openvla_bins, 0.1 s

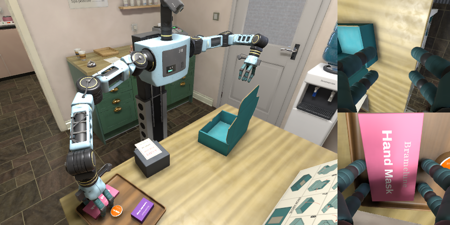R -255 328 673, 1 83 56, 87 27 -42, 69, tips 19 -42 131, 19 43 131, -19 42 131, -19 -42 131. L 453 -201 1110, -29 93 25, 63 -1 77, 43, tips 18 30 131, 19 -30 131, -19 -30 130, -19 30 131. Base. Camera 663, -1 -83 -55

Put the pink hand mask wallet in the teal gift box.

128 128 128 128 128 128 161 128 128 128 128 128 128 128 128 128 128 128 128 128 128 128 128 128 128 98 128 128 128 128 128 128 128 128 128 128 128 128 128 128 128
